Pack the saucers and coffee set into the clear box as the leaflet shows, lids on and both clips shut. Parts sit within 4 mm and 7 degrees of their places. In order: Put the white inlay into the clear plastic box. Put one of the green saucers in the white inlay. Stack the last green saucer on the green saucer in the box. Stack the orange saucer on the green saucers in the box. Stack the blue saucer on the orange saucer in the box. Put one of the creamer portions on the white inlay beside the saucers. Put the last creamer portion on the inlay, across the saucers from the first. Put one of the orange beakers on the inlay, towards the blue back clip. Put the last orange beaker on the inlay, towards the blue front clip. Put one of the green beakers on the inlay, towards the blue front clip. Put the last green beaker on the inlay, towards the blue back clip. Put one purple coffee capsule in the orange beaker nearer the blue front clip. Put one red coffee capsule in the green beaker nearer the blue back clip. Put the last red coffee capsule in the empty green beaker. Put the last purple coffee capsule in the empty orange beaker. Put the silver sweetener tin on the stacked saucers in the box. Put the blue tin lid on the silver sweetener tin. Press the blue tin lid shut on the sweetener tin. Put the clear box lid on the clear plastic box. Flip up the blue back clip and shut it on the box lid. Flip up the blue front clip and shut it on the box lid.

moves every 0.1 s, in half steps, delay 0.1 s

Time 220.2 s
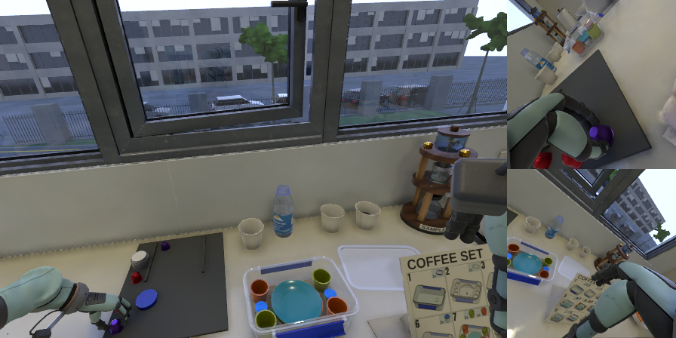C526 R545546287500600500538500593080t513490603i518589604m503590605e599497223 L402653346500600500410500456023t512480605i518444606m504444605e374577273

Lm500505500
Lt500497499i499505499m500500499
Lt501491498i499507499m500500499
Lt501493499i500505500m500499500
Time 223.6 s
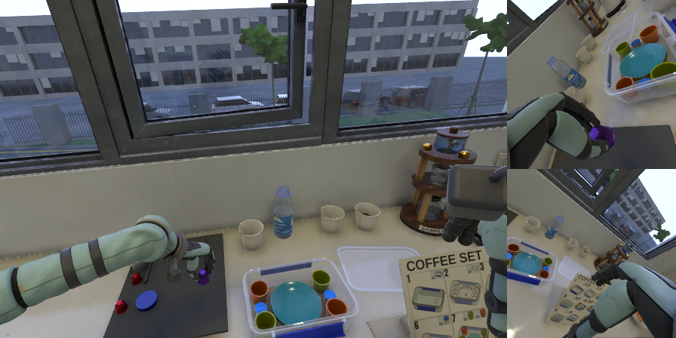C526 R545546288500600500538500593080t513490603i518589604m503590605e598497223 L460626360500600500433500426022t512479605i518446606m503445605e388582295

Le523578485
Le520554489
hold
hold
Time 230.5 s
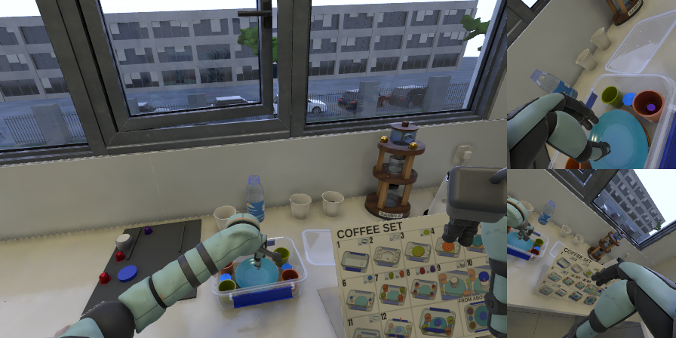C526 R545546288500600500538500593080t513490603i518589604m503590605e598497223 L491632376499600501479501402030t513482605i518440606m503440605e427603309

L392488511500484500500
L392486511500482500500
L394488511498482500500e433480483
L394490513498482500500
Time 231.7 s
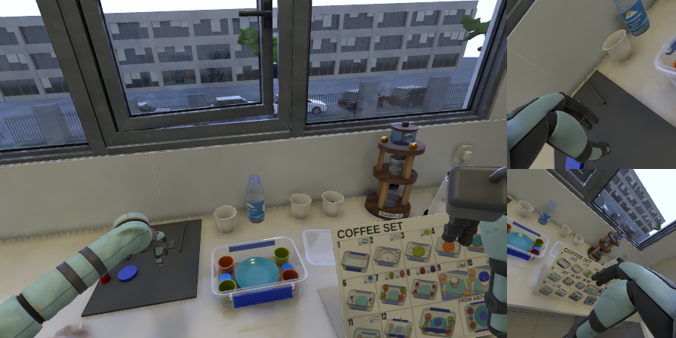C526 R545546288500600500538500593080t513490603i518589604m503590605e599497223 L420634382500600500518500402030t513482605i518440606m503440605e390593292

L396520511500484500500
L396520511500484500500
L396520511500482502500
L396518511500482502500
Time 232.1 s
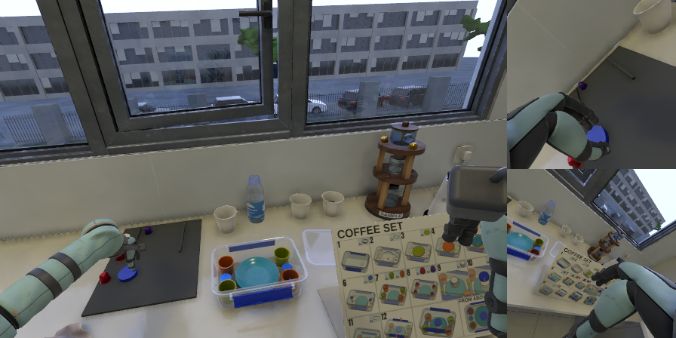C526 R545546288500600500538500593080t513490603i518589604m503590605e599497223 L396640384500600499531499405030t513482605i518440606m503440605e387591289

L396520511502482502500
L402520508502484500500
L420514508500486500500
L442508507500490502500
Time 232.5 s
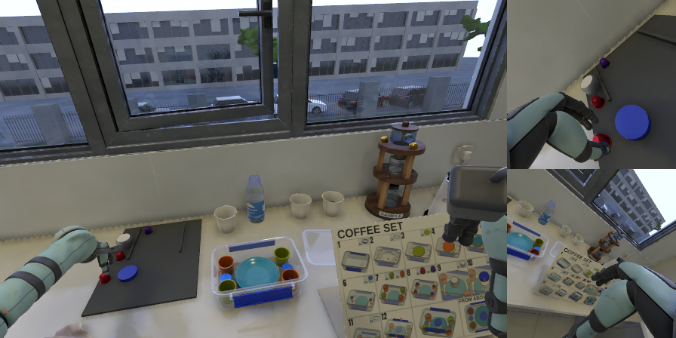C526 R545546288500600500538500593080t513490603i518589604m503590605e599497223 L375645385501600499542499409030t513482605i518440606m503440605e388591290

L470502501
L492498498500498502500
hold
hold
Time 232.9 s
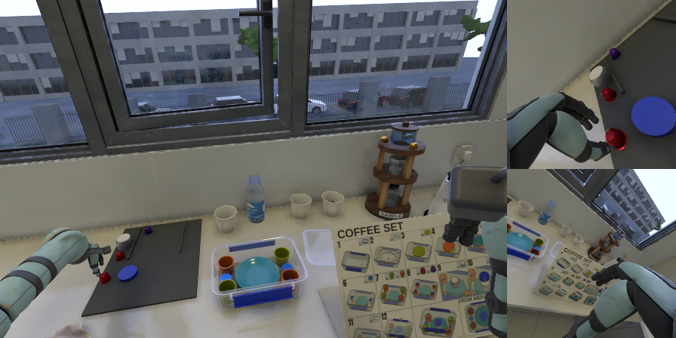C526 R545546288500600500538500593080t513490603i518589604m503590605e599497223 L370645385500600499544499410030t513482605i518440606m503440605e389591292

hold
hold
L504494498
hold
hold
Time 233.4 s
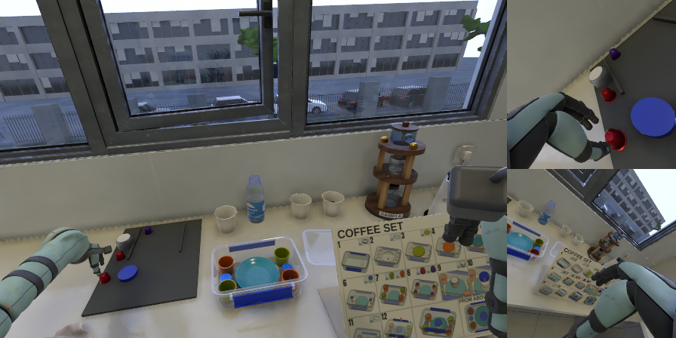C526 R545546288500600500538500593080t513490603i518589604m503590605e599497223 L371645386500600499544499410030t513482605i518440606m503440605e389591292

hold
L502516498502500500500t500503500i499497500m500497500
L502534498
L502536498
L502530498
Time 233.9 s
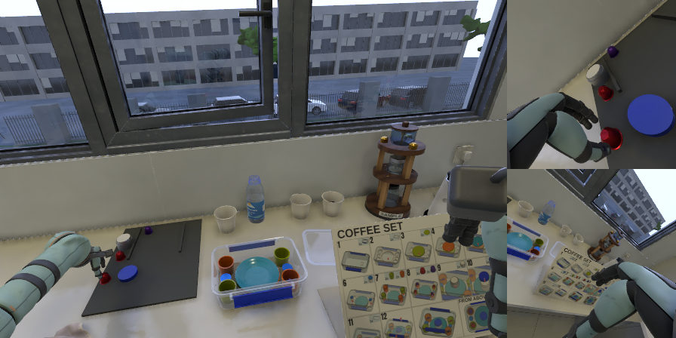C526 R545546288500600500538500593080t513490603i518589604m503590605e599497223 L371651386500600500544500410034t512484605i517437606m503437605e392593293

L502516496
hold
hold
hold
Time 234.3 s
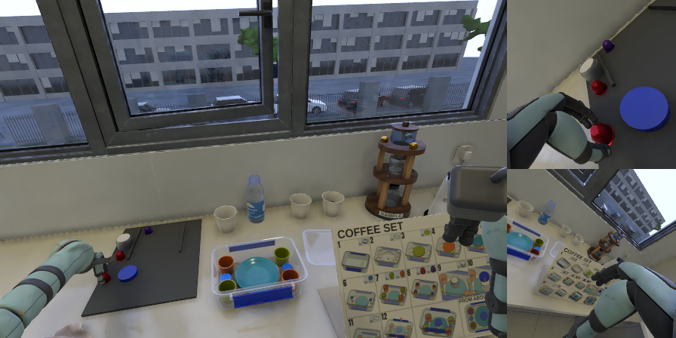C526 R545546288500600500538500593080t513490603i518589604m503590605e599497223 L371654385500600500544500410035t512485605i517437606m503437605e392594293

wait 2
Lt500494500i500507500m500505500
hold
Lt500494500i500507500m500505500
Lt500495500i500507500m500505500
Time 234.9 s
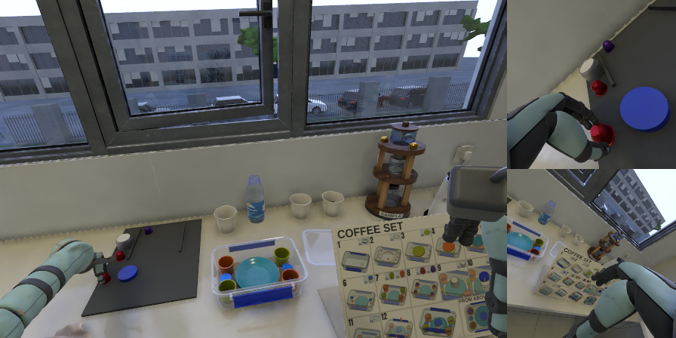C526 R545546288500600500538500593080t513490603i518589604m503590605e599497223 L371654386500600500544500410026t513480605i517442606m503441605e392594293

Lt500500499i500502499m500505500
Lm500505500
Lm500505500
Lm500505500
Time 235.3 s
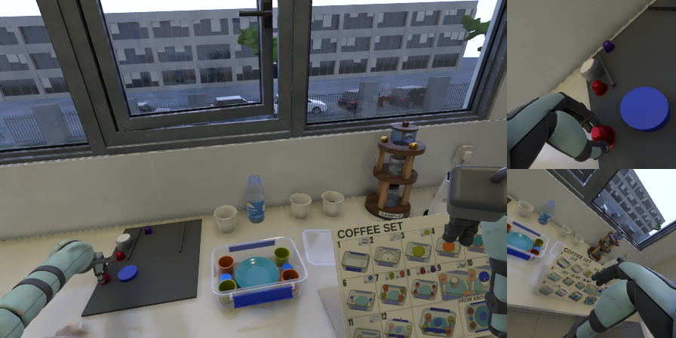C526 R545546288500600500538500593080t513490603i518589604m503590605e599497223 L371654386500600500544500410023t512481604i517444605m503446605e392594293

Lt501498500i500501500m500500499
Lt501493499i500504499m500500499
L506482498t500494499i500503499
L512458497
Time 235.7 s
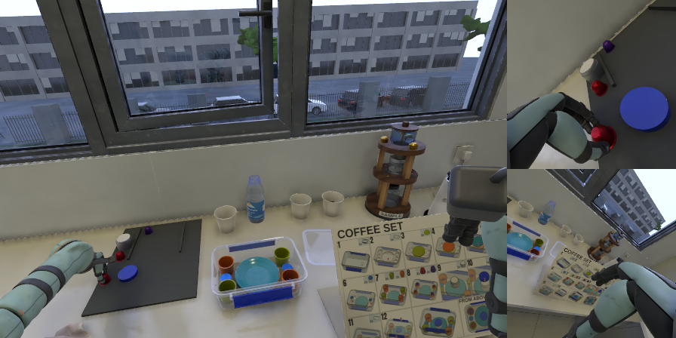C526 R545546288500600500538500593080t513490603i518589604m503590605e599497223 L371654386500600500544500410022t513480604i517445605m503447605e392594293

L534446497500494500500m500502500
L570452495500482500500
L594460496500474500500
L602468496500474500500t500495499i500504499
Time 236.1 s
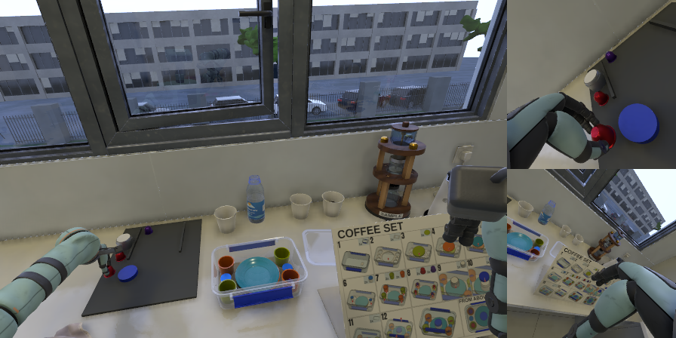C526 R545546288500600500538500593080t513490603i518589604m503590605e599497223 L382644386500600500552500415022t513480604i517444605m503447605e391593292

L604470495500474498500t500494499m500502499
L604472495500474498500
L604472495500474500500
L604472495500474500500
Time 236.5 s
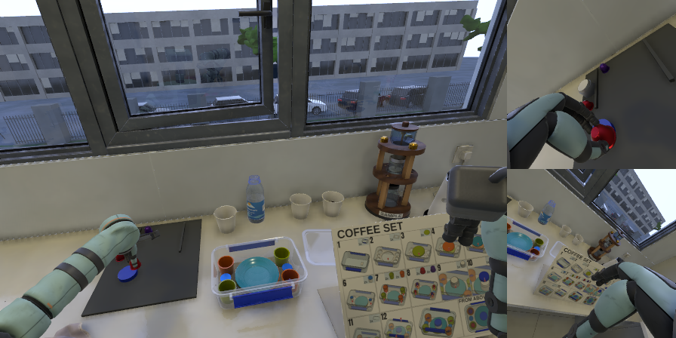C526 R545546288500600500538500593080t513490603i518589604m503590605e598497223 L405639386500600501568500427021t512480604i518445605m503447605e400598298

L604470495500474500500
L604472495498476500500e582512540
L604472495498476500500e590506538
L604472495500474500500e600504534
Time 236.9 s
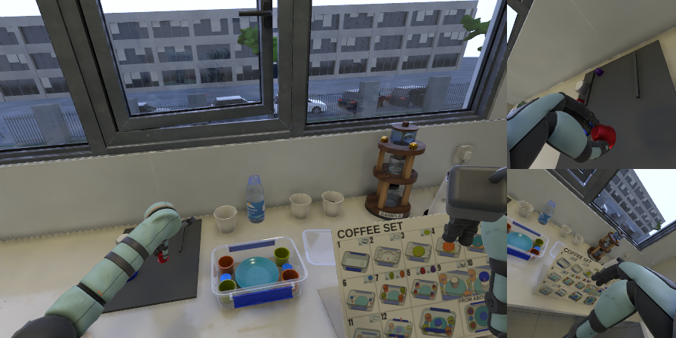C526 R545546288500600500538500593080t513490603i518589604m503590605e598497223 L427633387500600500581500441021t512480604i518445605m503447605e417601306

L604472495500474500500e605500531
L602472496500474500500e609492527
L590474494500478500500e599486520
L570478495500484500500e577482513
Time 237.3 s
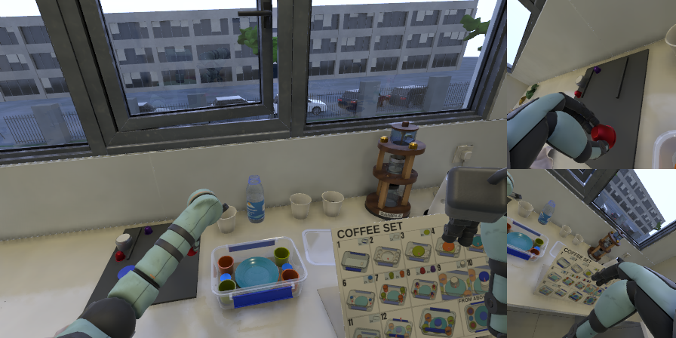C526 R545546288500600500538500593080t513490603i518589604m503590605e598497223 L450628387500600500591500458021t512480604i518445605m503447605e439600313

L544486496500490500500e550484510
L518492495e520492505
hold
hold
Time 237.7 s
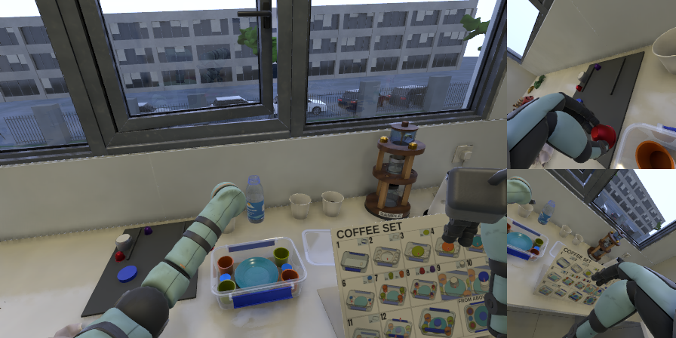C526 R545547287500600500538500593080t513490603i518589604m503590605e598497223 L458626387500600500593500464021t512480604i518445605m503447605e445599314

hold
hold
hold
L496498498500498500500
hold
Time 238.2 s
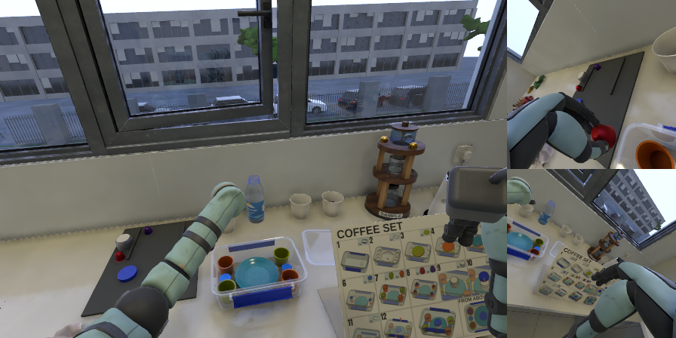C526 R545547287500600500538500593080t513490603i518589604m503590605e598497223 L458626387500600500593500464021t512480604i518445605m503447605e445599314

hold
L500496496
hold
hold
Le484486509
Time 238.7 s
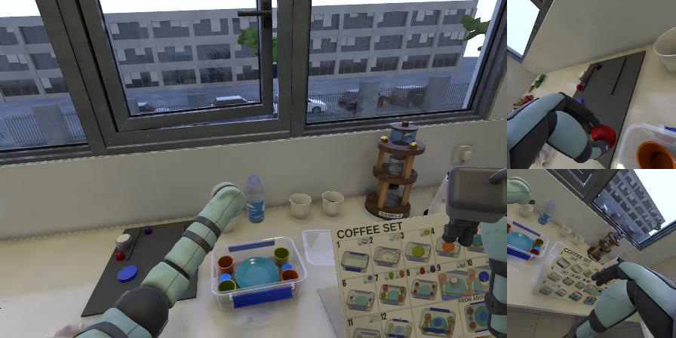C526 R545547287500600500538500593080t513490603i518589604m503590605e598497223 L457626387500600500594500465021t512480604i518445605m503447605e445599314

Le467472515
Le463464520
Le465458520
Le469454519
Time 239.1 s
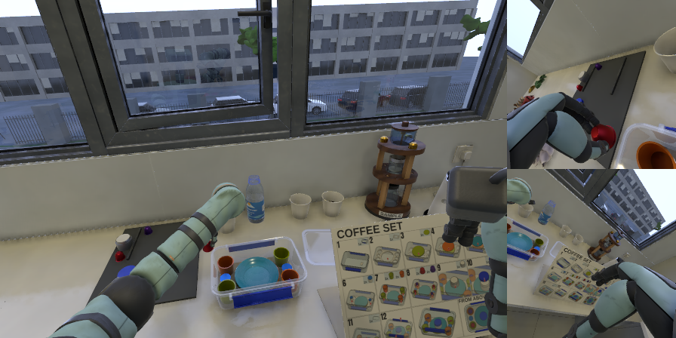C526 R545546287500600500538500593080t513490603i518589604m503590605e598497223 L458626387500600500594500465021t512480604i518445605m503447605e437592317

Le473450519
Le479446517
Le485446515
hold
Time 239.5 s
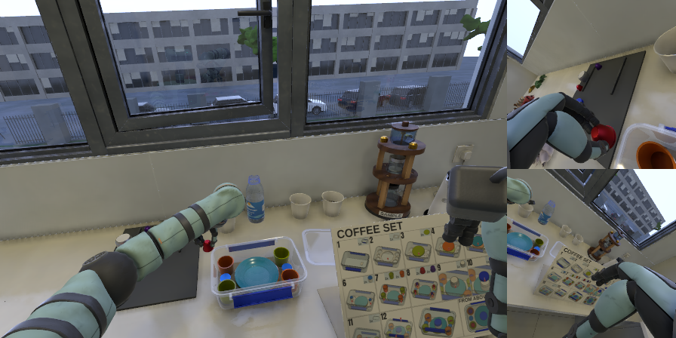C526 R545547287500600500538500593080t513490603i518589604m503590605e598497223 L457626387500600500594500465021t512480604i518445605m503447605e432581321

Le500486504
hold
hold
hold
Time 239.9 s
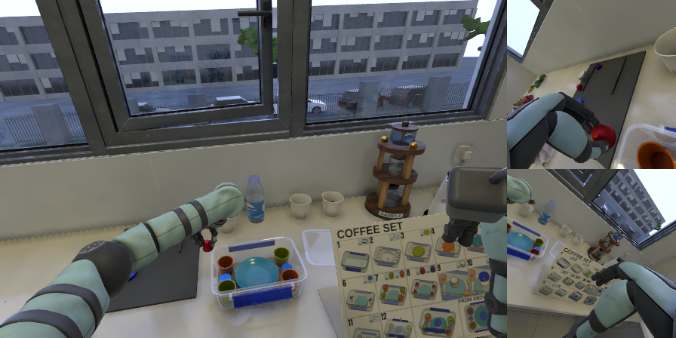C526 R545547287500600500538500593080t513490603i518589604m503590605e598497223 L457626387500600500594500465021t512480604i518445605m503447605e431579321

B502496500
B508487500
B515476500
B521465500
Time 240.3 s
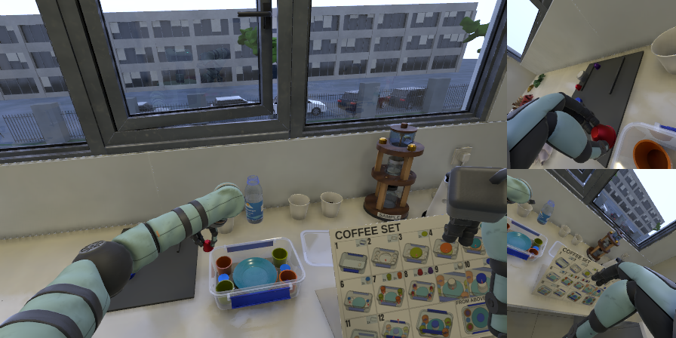C526 R546546288501600500538500593080t513490603i518589604m503590605e602497224 L459626388501600500594499465021t512480604i518445605m503447605e435579322

B526457499
B529451499
B531448500
B531448500
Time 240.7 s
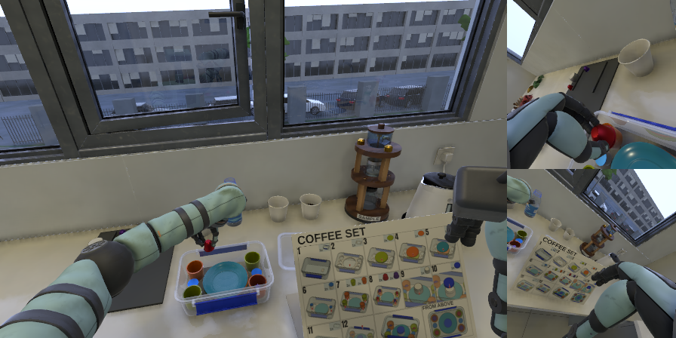C526 R545547288500600500538500593080t513490603i518589604m503590605e598497223 L458626387500600500594500465021t512480604i518445605m503447605e431579321

B529452500
B526457499
B521465499
B515474500
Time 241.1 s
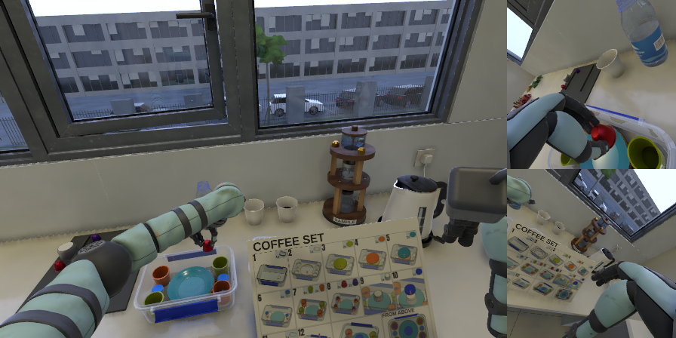C526 R545547287500600500538500593080t513490603i518589604m503590605e596497223 L457626387500600500594500465021t512480604i518445605m503447605e429579321

B509485500
hold
hold
Lm501503498
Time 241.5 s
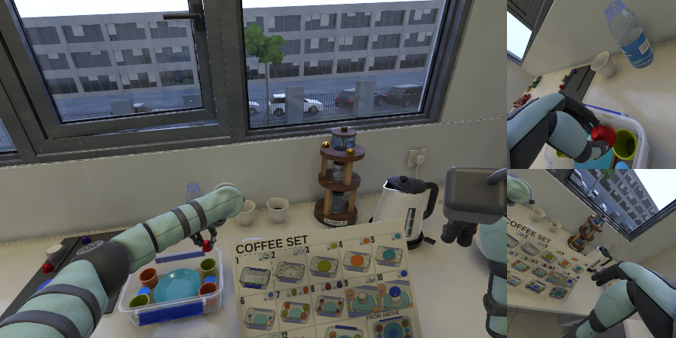C526 R544546287500600500538500593080t513490603i518589604m503590605e597497223 L457626387500600500594500465021t512480604i518445605m503447605e430579321

hold
hold
hold
hold
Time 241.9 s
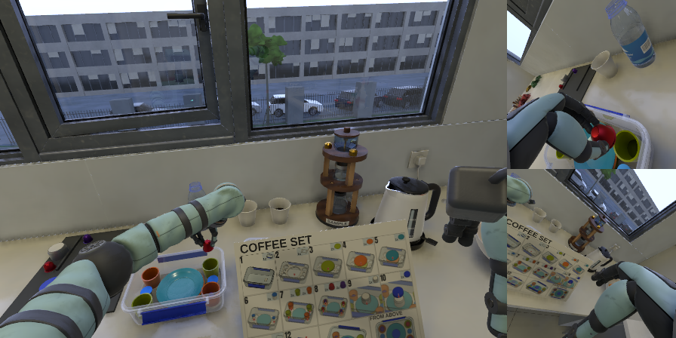C526 R545547288500600500538500593080t513490603i518589604m503590605e598497223 L457626387500600500594500465021t512480604i518445605m504447604e431579321

hold
L496496496
hold
L500506498m500502500
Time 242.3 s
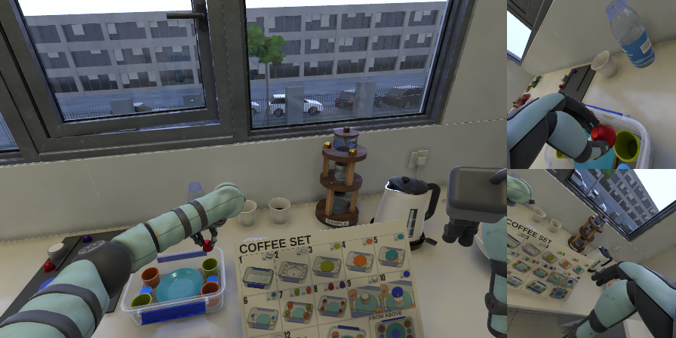C526 R545546287500600500538500593080t513490603i518589604m503590605e598497223 L457626387500600500594500465021t512480604i518445605m504447604e431579321

L500524498500500502500
L498542496
L496554496500500502500
L498552496
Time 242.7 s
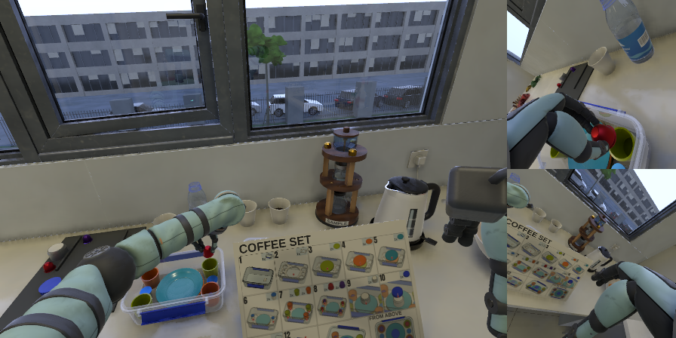C526 R545547287500600500538500593080t513490603i518589604m503590605e598497223 L457635387499600500594501465021t512480604i518445605m504447605e433583320

L498540498
L500528498
L502524496
L500518496
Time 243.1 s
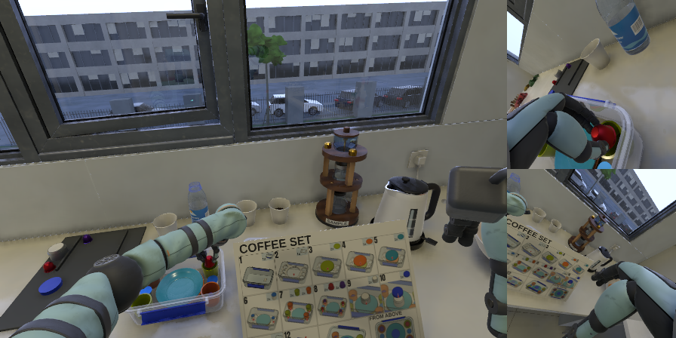C526 R545546287500600500538500593080t513490603i518589604m503590605e598497223 L457644387499600500594501465021t512480604i518445605m504447605e435586319

hold
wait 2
Lt500496500i500502500m500501500
Lt500499500i500501500m500501500
Lt500501500i500499500m500499500
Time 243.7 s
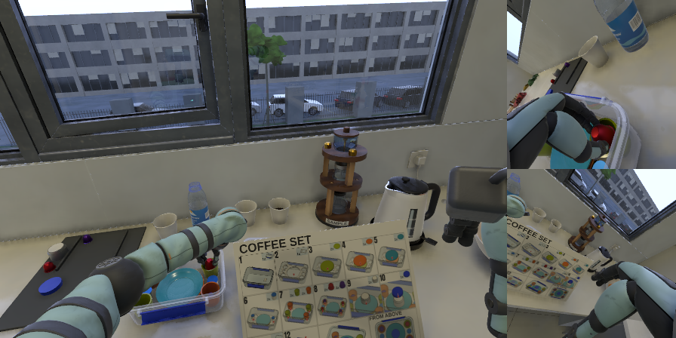C526 R545546287500600500538500593080t513490603i518589604m503590605e598497223 L457645387499600500594501465022t512480604i518444605m504447605e435587319

Lt500502500i500498500m500498500
Lt500502500i500497500m500497500
Li500498500
Lt501500500i500498500m500495500
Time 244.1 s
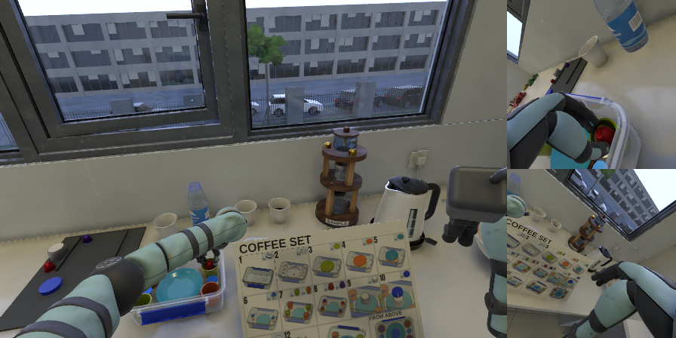C526 R545546287500600500538500593080t513490603i518589604m503590605e598497223 L457645387499600500594501465026t512482604i518442605m504445606e435587319

Lt500499500
L500484496t500499500i500499500
L498456496i500499500
L479440489
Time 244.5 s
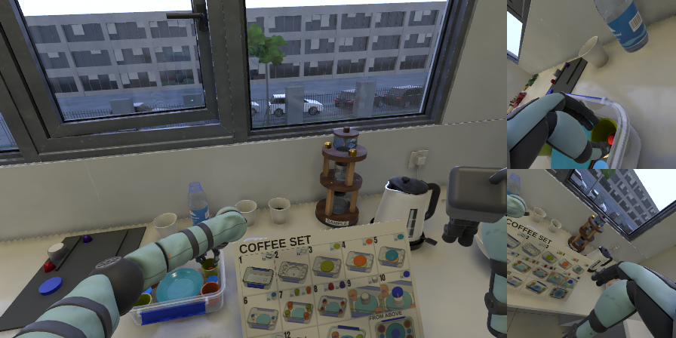C526 R545547287500600500538500593080t513490603i518589604m503590605e598497223 L457643387499600500594501465029t512482604i518441605m504440606e434585319

L445442476498494500500
L416450466498490500500
L404462460500490500500
L398472458500490500500
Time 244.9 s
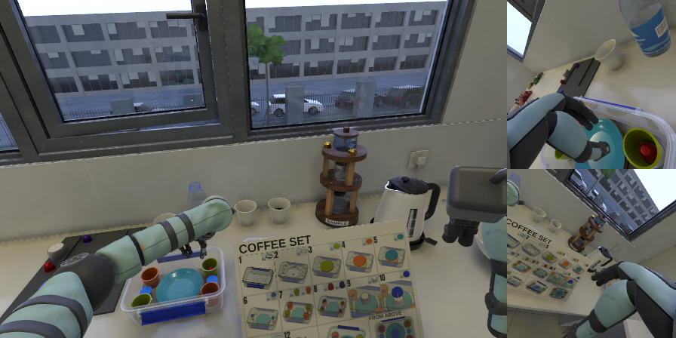C526 R545546287500600500538500593080t513490603i518589604m503590605e598497223 L444631382499600500595501469029t512482604i518440605m504440606e415581316

L398478458498490500500
L398484458498488500500
L398494458500488500500
L398504458500488500500
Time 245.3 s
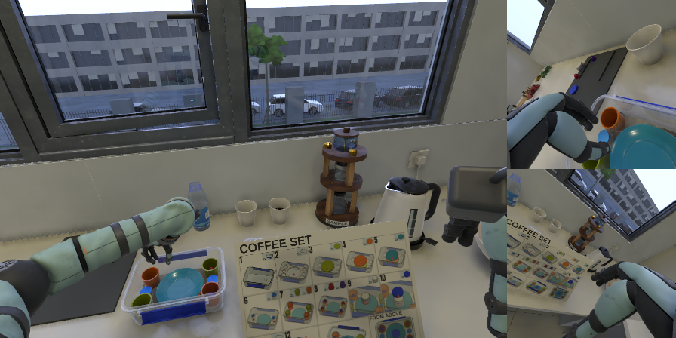C526 R545547288500600500538500593080t513490603i518589604m503590605e598497223 L422628372499600500597501476029t512482604i518440605m504440606e397574306

L400512458498488500500
L400520458498490500500
L402528460500490500500
L406534460500490500500
